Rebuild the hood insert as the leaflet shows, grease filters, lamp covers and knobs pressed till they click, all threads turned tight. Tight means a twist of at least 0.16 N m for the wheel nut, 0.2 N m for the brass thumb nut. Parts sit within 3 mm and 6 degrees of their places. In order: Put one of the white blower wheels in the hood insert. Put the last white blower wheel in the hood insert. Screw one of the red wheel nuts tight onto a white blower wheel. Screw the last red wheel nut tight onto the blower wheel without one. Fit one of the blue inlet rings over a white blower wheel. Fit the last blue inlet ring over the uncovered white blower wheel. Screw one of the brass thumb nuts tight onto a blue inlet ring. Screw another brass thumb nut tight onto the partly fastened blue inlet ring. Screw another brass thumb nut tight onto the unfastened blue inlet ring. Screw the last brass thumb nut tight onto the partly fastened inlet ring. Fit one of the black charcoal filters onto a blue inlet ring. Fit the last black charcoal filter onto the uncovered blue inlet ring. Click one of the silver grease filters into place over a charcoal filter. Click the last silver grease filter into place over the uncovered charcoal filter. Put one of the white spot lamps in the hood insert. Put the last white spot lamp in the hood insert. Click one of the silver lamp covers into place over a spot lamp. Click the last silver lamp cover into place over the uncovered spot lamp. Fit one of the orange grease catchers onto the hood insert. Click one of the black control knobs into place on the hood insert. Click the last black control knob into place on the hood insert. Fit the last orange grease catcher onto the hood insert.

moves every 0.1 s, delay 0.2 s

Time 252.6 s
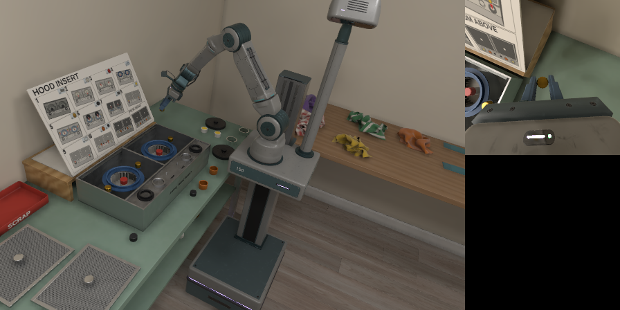C534 R447710636451587492483499598024e522596601

R499501430499480499500
R499501431500481500500
R500501431500482500500
R500502432500483500500
R500503432499485500500
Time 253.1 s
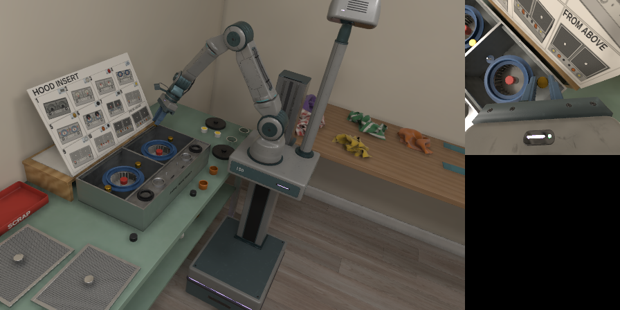C534 R446710599457587475448500586024e523592590

R500505433499487500500
R500507436500489500500
R500510446500492500500
R500512459500494500500
R500513477
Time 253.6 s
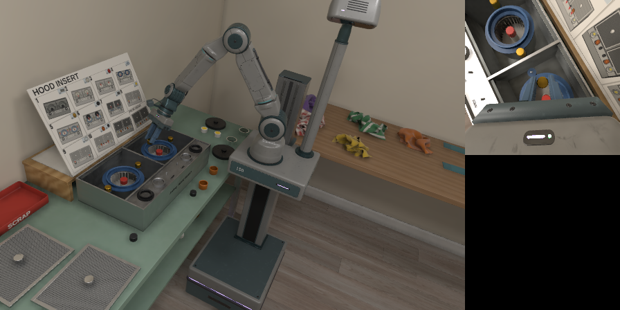C534 R446713567464587466431500572024e521592583

R500514491499499500500
R500509498
hold
R500500500
hold
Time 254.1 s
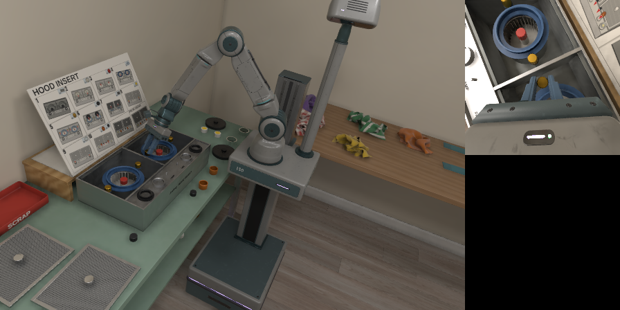C534 R446719559466587464428501570024e516596582

hold
R500501501
R500504501500500501500
R499505500
R500505500
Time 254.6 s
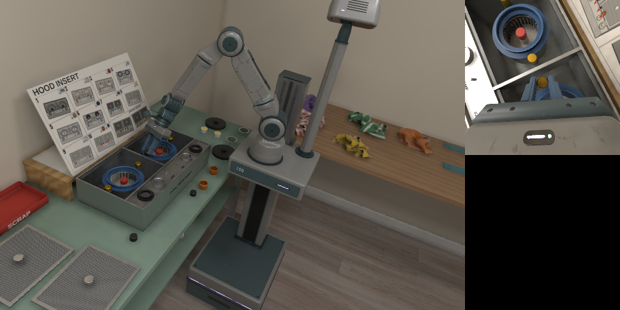C534 R446720559465586464428500570024e516596583

R500505500
R500506500
R500505500
R500505500
R500505500
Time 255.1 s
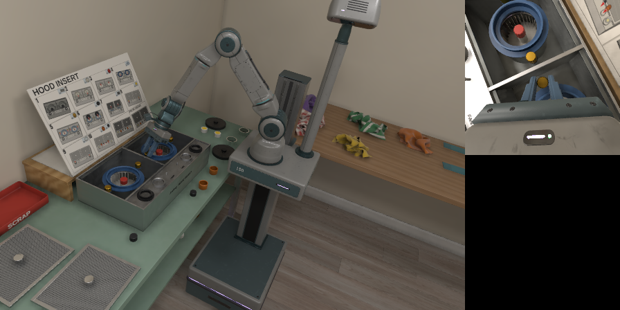C534 R446723559465586464428500570024e514598584

R500505500
R500505500
R500505500
R500504500
R499500500
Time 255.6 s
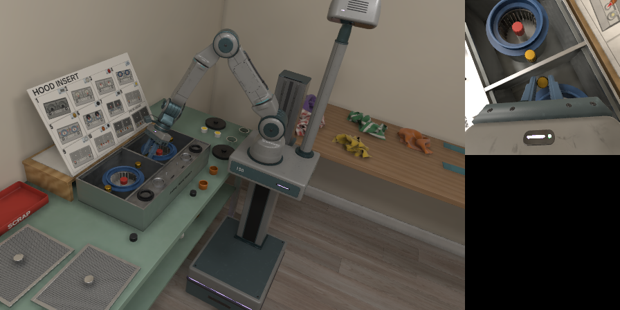C534 R446725559465586464428500570024e512600586

hold
hold
hold
hold
hold
R500500500500500500510
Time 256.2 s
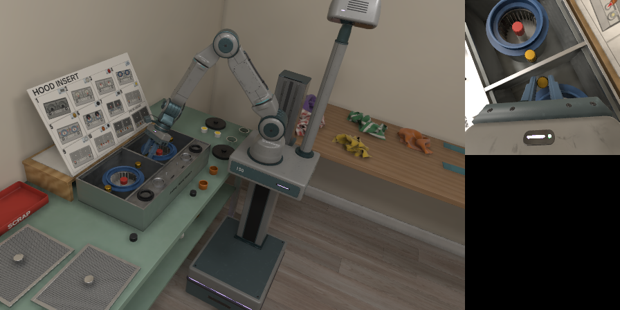C534 R446725559465586464428500569024e512600586

R500500500500500500508
hold
hold
R500500500501500500500
R500499500505500496500
R501497500509500491500
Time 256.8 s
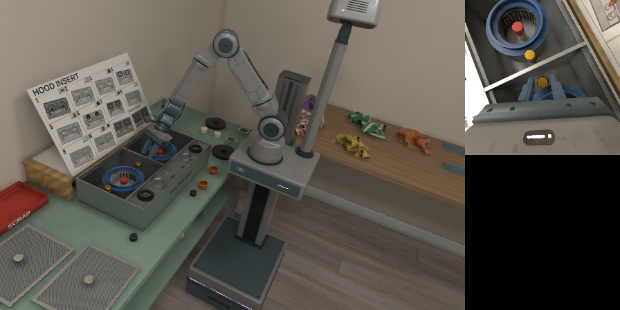C534 R446725559465586464428500570032e512600585

R502497498512500488500
R501499500513500487500
R501501502513500487500
R501502502514500487500
R502502501514500487500
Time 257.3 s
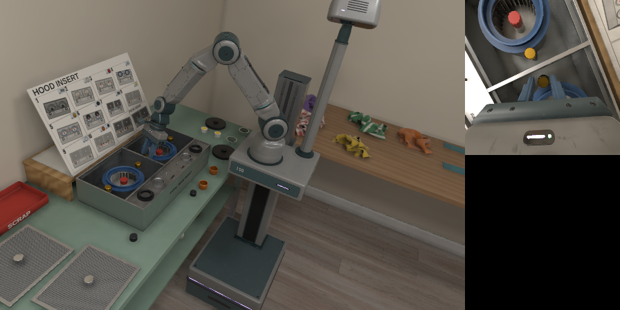C534 R446724559481596480428500569032e512600560

R503502501513499488500
R502501502510483493500
R500500501504463498500
R500500501501452500500
R500500501500449500500
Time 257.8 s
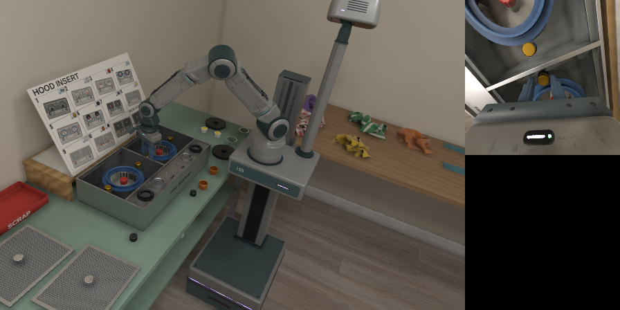C534 R447725560499600500422500562032e510605547

R500500499500449500500e498497516
R500499500500450500500
R501499500500450500500
R500500501500450500500
R500500500500449500500
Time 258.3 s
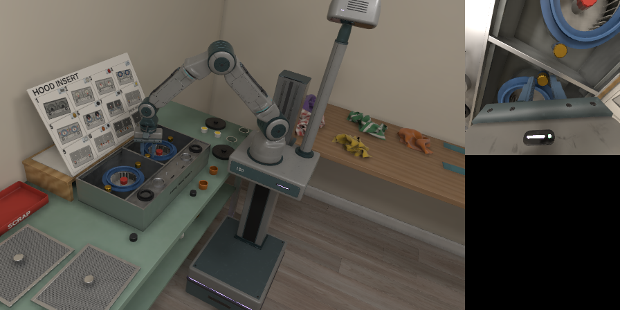C534 R447725560500600501406500465032e509603558

R500500500500451500500
R500500500500467500500
R500500500499487500500
hold
R500500500500500500500
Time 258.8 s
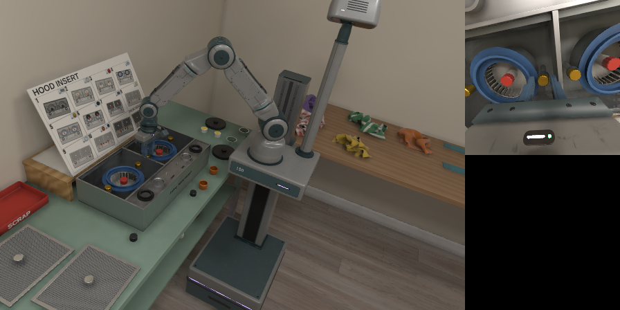C534 R447725560500600501457501410032e508603566

hold
hold
R500501500
R500503499500500500468
R500503499
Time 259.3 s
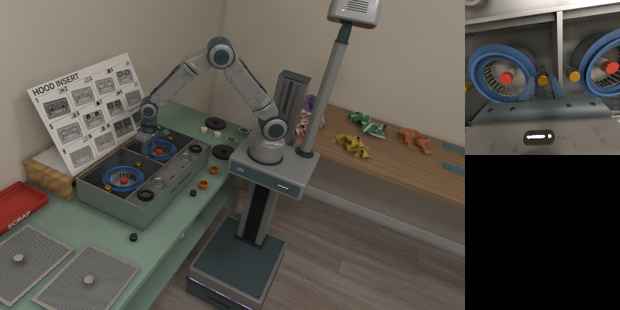C534 R447725560500600500458500409032e508603566

R500502500
hold
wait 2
R500502500499525500500
R500502500499549500500e502501480
R500502500500558500500
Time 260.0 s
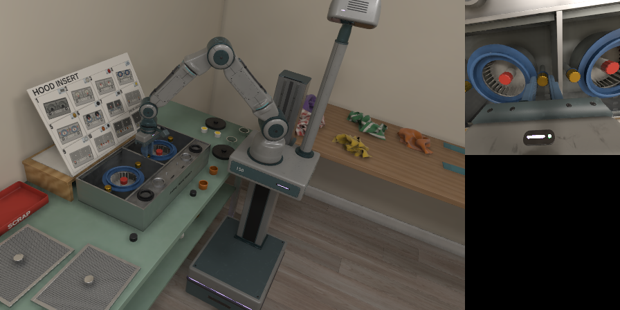C534 R447725560500600500446500416024e507603565

R500502500501559500500
R500502500500559500500
R500502500500559499500
R501502499500559499500
R501502499500559499500
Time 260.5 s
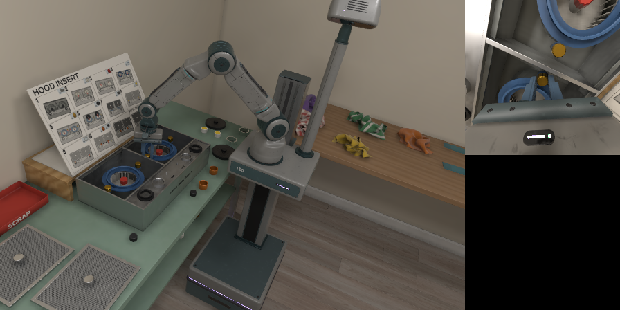C534 R446725560500600500400500508024e509605553

R501502499500559499500e501508475
R501502499500559499500
R501502499500559499500
R501502499499560499500
R501502499499560499500
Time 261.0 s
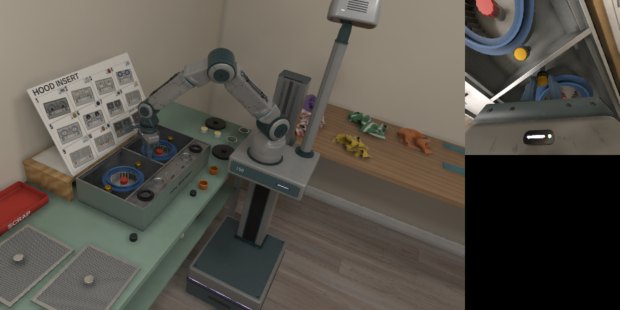C534 R446725560499600501461499592024e510608541

R501502499500559499500e501513476
R501502499500559499500
R501502498499559500500
R501502498499559500500
R501502498499559499500e501517478
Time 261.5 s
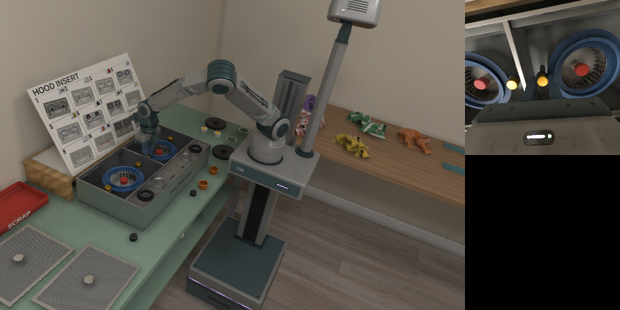C534 R446725560499600500564500577024e511614530

R501502498500559499500
R501503498500559499500
R501503498500559499500
R501503498499559499500e501518483
R501503498499559500500
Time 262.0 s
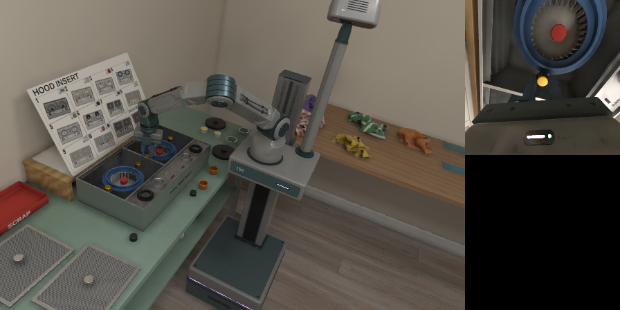C534 R446725560500600500598500478024e512622520

R501503498500556499500
R500503498500535499500
R500503498500513500510
R500503498499503500506
hold
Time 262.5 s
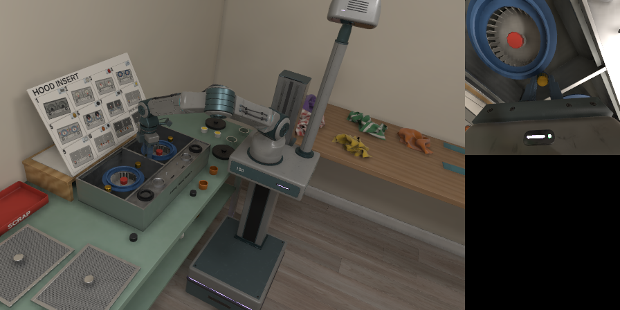C534 R447725560499600500557501418033e512628515

R500499500500500500500
R501499500500496500500
R500498500500477500500e501495503
R500496500500457500500
R500496500500448501500
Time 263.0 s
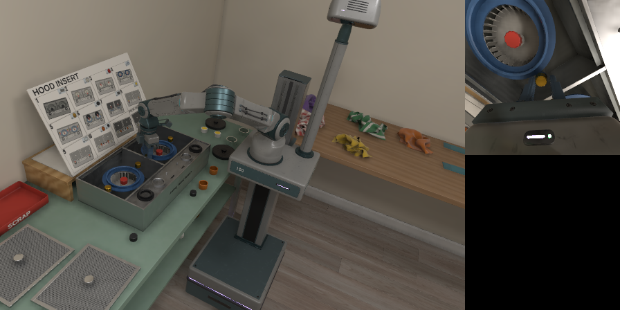C534 R447725559500600500568500426030e512627515

R500498501500446501500
R500500501500445500500e499486514
R500500500500445500500
R500500499500446500500
R500499500500446501500
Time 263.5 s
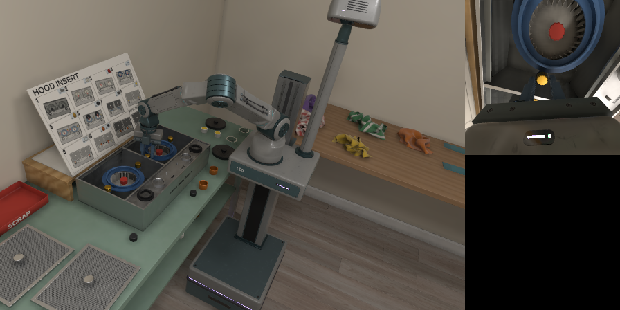C534 R447725560500600500598500517030e512619523

R500499500500445501500
R500499500500445500500e499489516
R500500500500446500500
R500500500500446500500
R501500501500446500500
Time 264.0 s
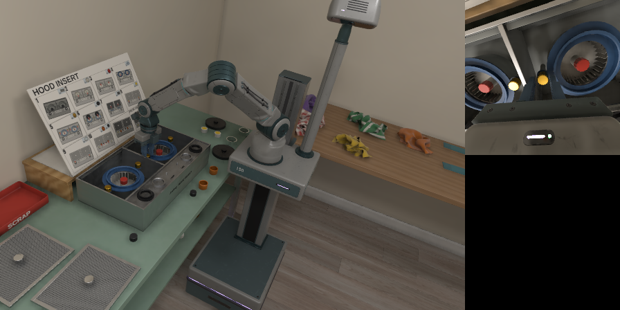C534 R446725559500600500537500593030e511612533

R500499501500446501500
R500500500500445501500
R500500500500445500500
R500499500500446500500
R500499500500446501500e499494516
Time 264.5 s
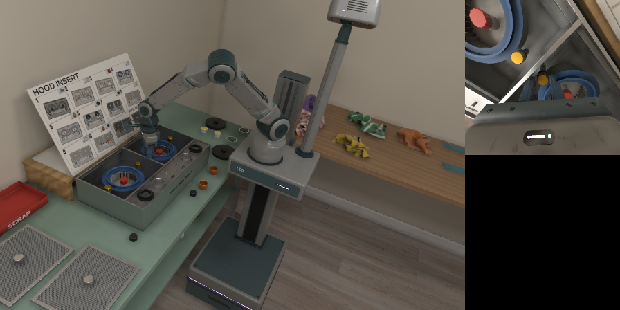C534 R447725560500600500440500580030e510607544

R500500500500446501500
R501500500501446500500
R500500500500446500500
R500500500500446500500
R500499501500446501500
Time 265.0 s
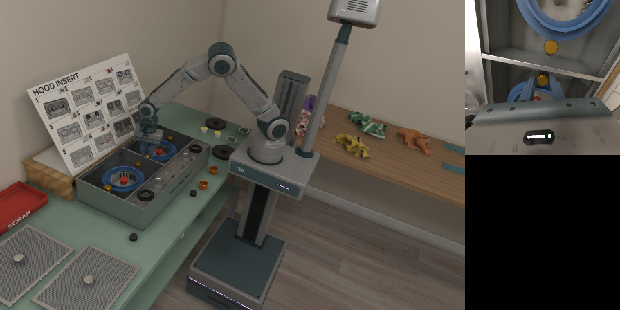C534 R447725559500600500400500491030e509604554

R500500500500445501500
R500502500500445500500
R500504500500450500500
R500503500500469500500
R500501500500489500500
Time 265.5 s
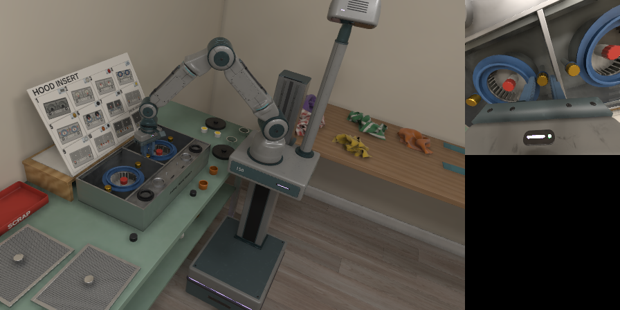C534 R447725559500600500447500415030e508603563

hold
R500500500500500500500
R501500500500500500470
hold
hold
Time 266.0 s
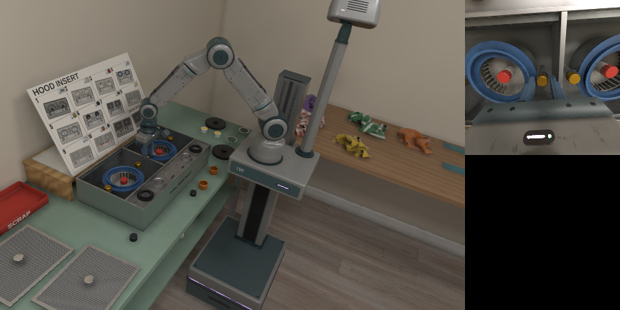C534 R447726560500600500463500407024e507603566

hold
R500500500500504500500
R500500500500523500500e501500489
R500500500500543500500
R500500499500552500500
R500500499500554500500
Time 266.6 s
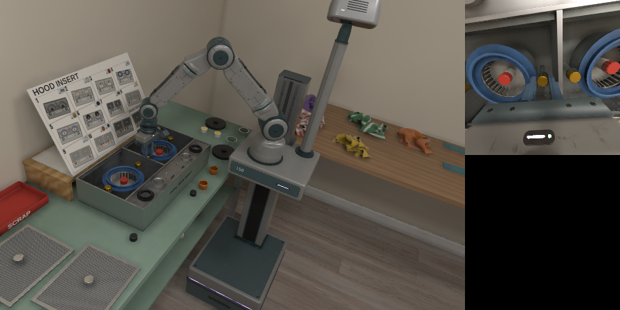C534 R447726560500600500443500418024e508603562

R500500499499555500500
R500500499499555500500e502504478
R500500499500554500500
R500500499500554499500
R501501499500554499500
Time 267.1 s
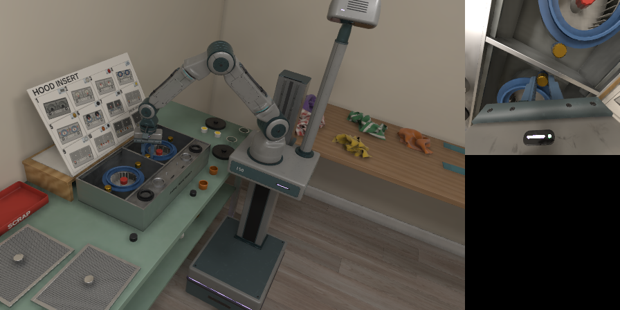C534 R446726560500600500400500506024e509605551

R501501499500554500500
R501501499500554499500
R501501499500554499500
R501501499499554499500e502510478
R501501499499555500500
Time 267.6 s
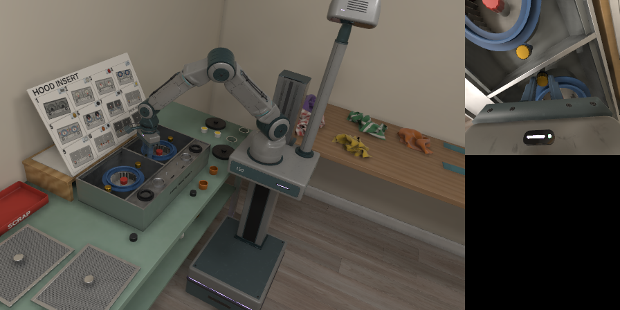C534 R446726560500600500452499588024e510608541

R501501499500555500500
R501501499500554499500
R501501498499554499500
R501501498499554499500
R501501498500554499500e501515480
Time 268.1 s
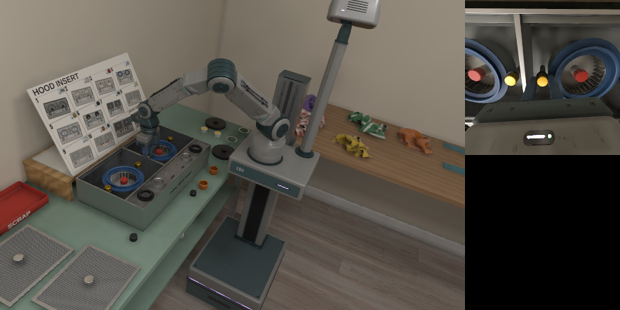C534 R446726560500600500550500587024e511614530

R501501498500554499500
R501501498500554499500
R501501498499554499500e501516482
R501502498499555500500
R501502498500555499500
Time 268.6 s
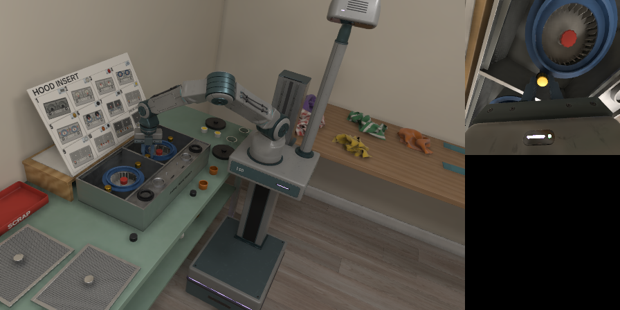C534 R446725560500600500600500503024e512622520

R501502498500554499500
R501502498500550499500e500516487
R501502498499532499500
R501502498499512500510
R501502498499501500506
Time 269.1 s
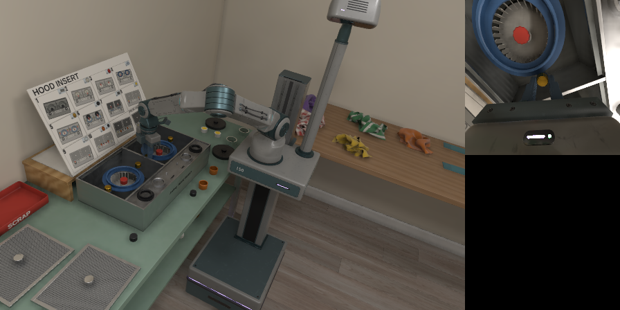C534 R446725560499600501560501420024e512629514

R500501499
hold
R500500500500496499500
R501498500500478500500
R501496501500457500500
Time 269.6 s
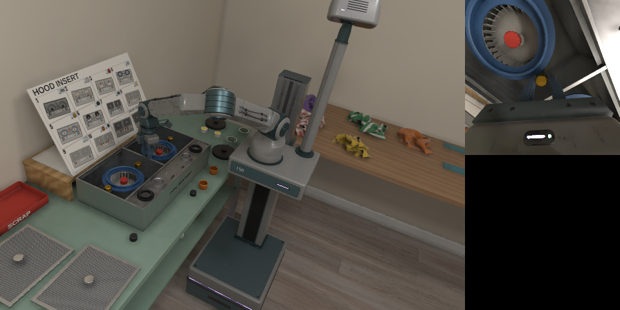C534 R446726559499600500558500418030e512629514

R500496502500447500500e500485513
R499498501500446500500e499487513
R500500499500445500500
R501500500500445501500
R501500501500446501500
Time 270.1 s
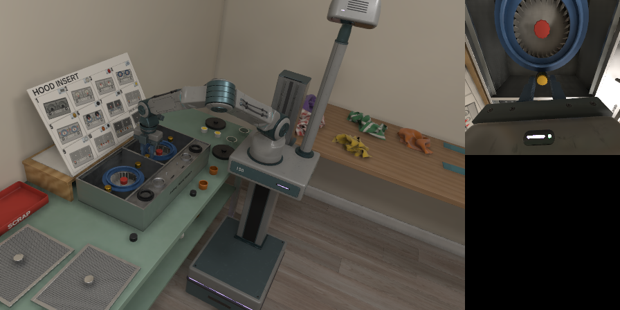C534 R446725560500600500599500487030e512621521

R500499500500446500500e499487516
R499499499500445500500
R500500500500445500500
R500500501500446501500
R500499500500446501500
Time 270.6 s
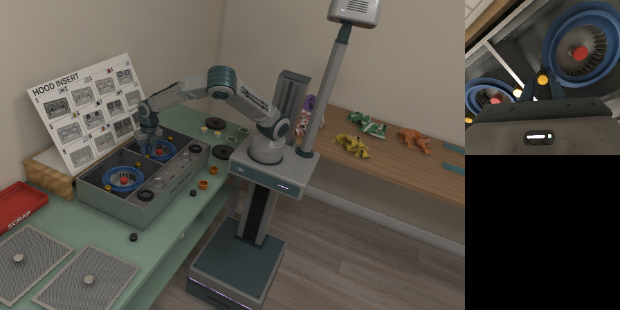C534 R446725560500600500563500578030e511613531

R500499500500446500500e499491517
R500500500500446500500
R500500500500445500500
R501499501500445500500
R500499500500446501500
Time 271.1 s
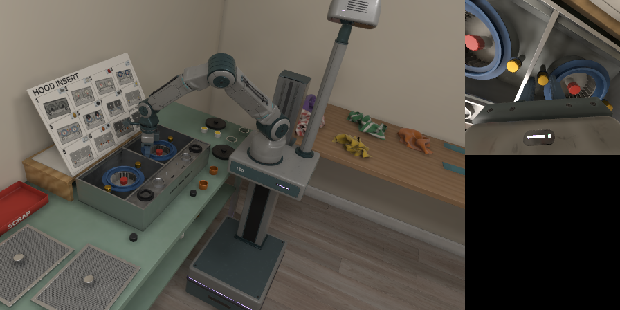C534 R446725559500600500467500594030e510608541

R500500500500446501500
R500500500500446500500
R500500500500446500500e498496516
R500500500500446501500
R501500500500446501500
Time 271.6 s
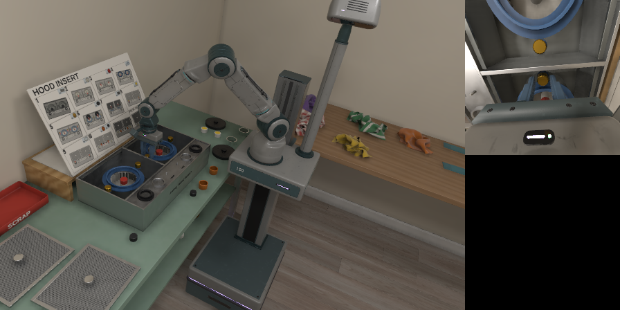C534 R446725560500600500402500521030e509605552

R500499501500446500500
R500500501500445500500
R500502500500445501500
R500504500500450501500
R500503500500469500500
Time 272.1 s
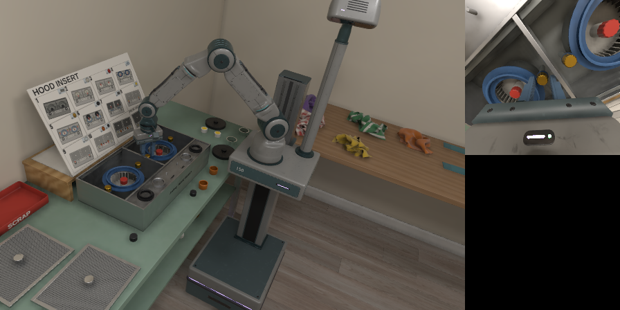C534 R447725560500600500431500427030e508603563

R500501500500489500500
R500500500500498500500
hold
hold
R500500500500501500470
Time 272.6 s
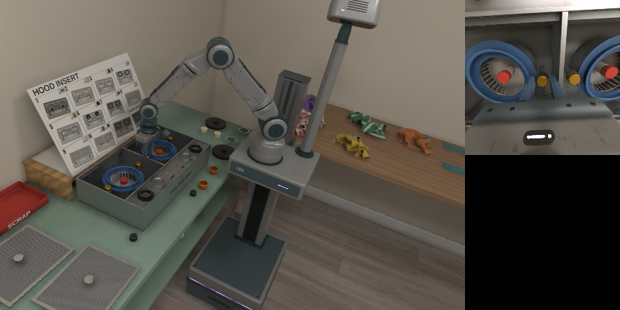C534 R446726560500600500464500407030e507604566

hold
hold
hold
R500500500500504500500
R501500500500522500500
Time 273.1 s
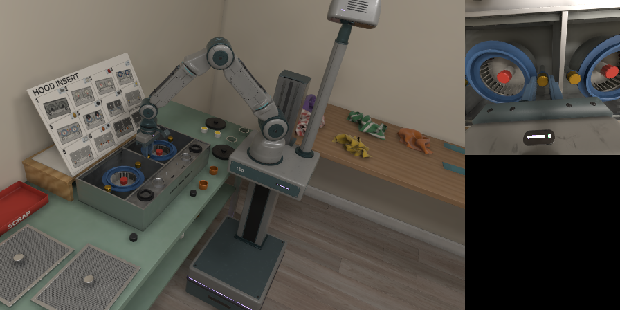C534 R446726560500600500463500407024e507604566

R501500499500543500500e502501481
R501500499500553500500
R501500499500554500500
R501500499500554499500
R501500499500555499500
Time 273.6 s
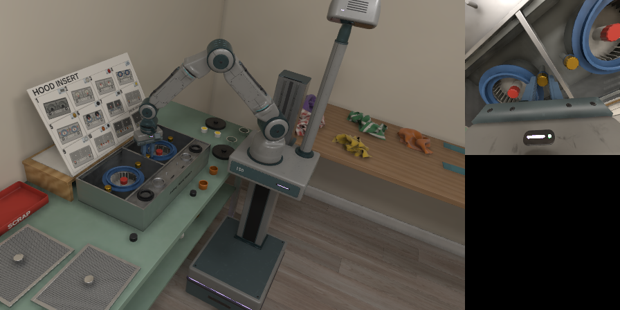C534 R446726560499600500411500455024e508604557

R501500499500555500500
R500500499500555499500e502506477
R500500499500554499500
R500500499500554500500
R500501499499555500500
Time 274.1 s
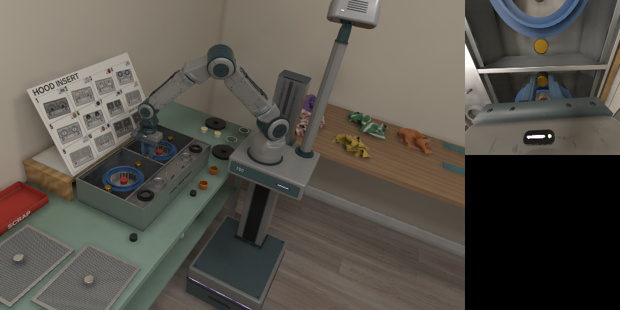C534 R446726560500600500415500553024e509607547

R500501499499555500500e501509478
R500501499500554499500
R500501499500554499500
R500501499500555500500
R500501499500555500500
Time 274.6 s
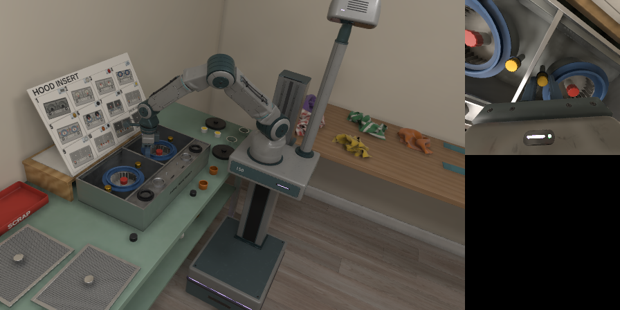C534 R446726560500600500501500600024e510611535

R500501498500554500500
R501501498499554500500e501514480
R501501498499555500500
R501501498500555499500
R501501499500554499500
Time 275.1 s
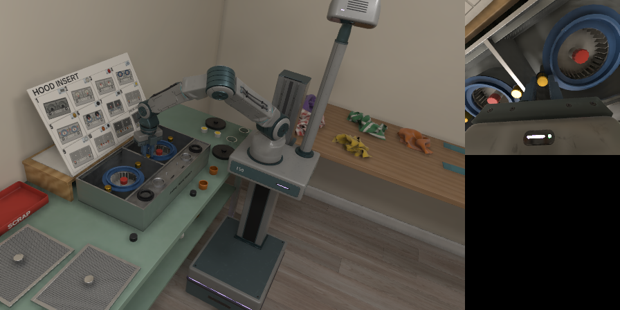C534 R446726560499600500586500550024e511618525

R501501499499554499500
R501501499499555499500e501517484
R501502498500555499500
R501502498500555499500
R501502498500551499500
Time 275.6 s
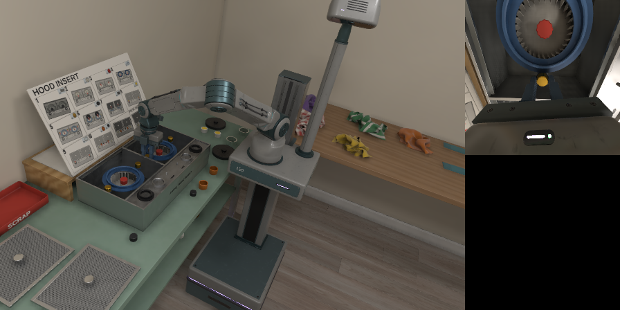C534 R446726560499600500588501453024e512626517

R501502498500532499500
R501502498500511500510
R501501498499501500506
R500500500500496500500e499501500
R500498501500476499500e499495504
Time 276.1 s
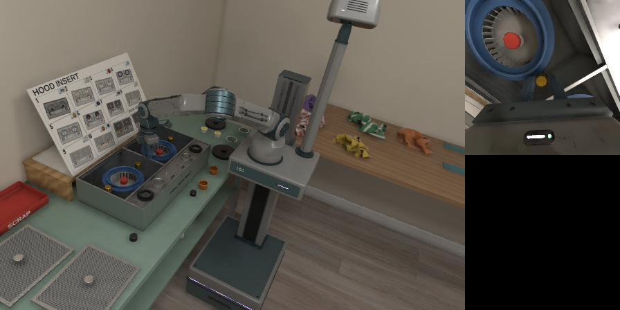C534 R447726559499600500555501417030e512629514

R500496500500455500500
R500496501500445500500
R501498501500443500500e500484514
R500500500500443500500
R500500500500443500500
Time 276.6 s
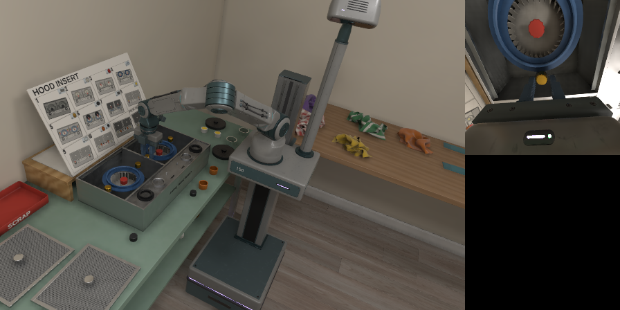C534 R447725560500600500595500468030e512624517

R500499501500443501500
R500499501500443501500e499486517
R500500500500444500500
R500500500500444500500
R500499500500443500500
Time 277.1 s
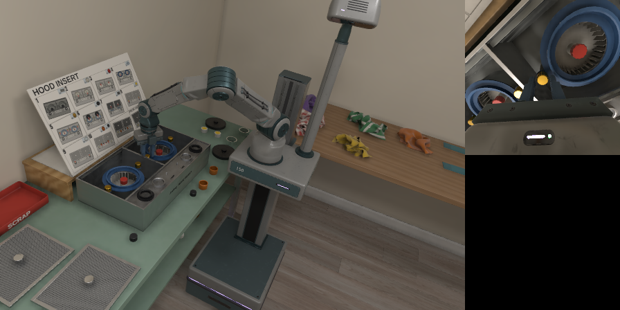C534 R447725560500600500567500575030e511615528

R500499500500443500500
R500500500500443500500e499490518
R500500500500444501500
R501500500500444501500
R501499500500443500500
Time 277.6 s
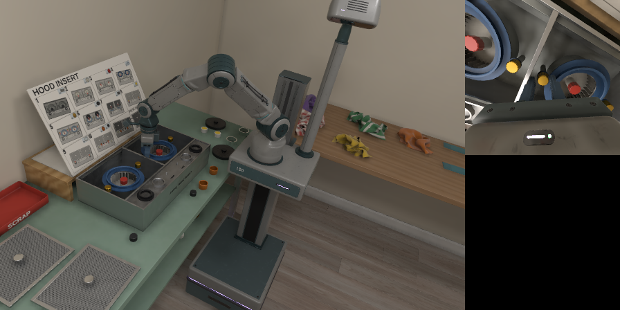C534 R446725560500600500467500594030e510609539

R500499500500443500500
R499500500500443500500
R500502501500444501500
R500503501500448501500e497498516
R500503500500467500500
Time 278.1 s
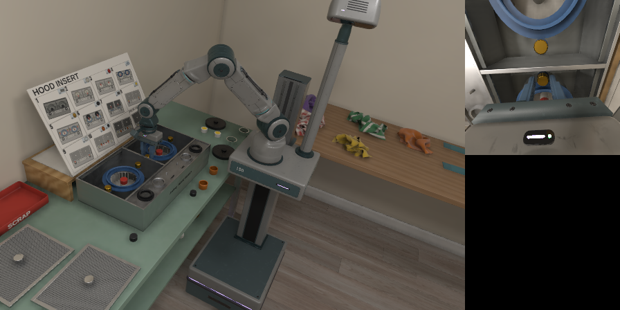C534 R447725560500600500401500517030e509605551

R500501499500488500500
hold
hold
R500500500500500500470
hold
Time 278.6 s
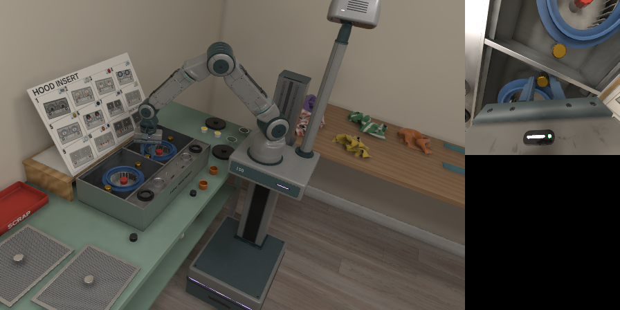C534 R447726560500600500401500488030e508605553

hold
hold
R500500500500504500500
R500500500500524500500
R500500500500545500500
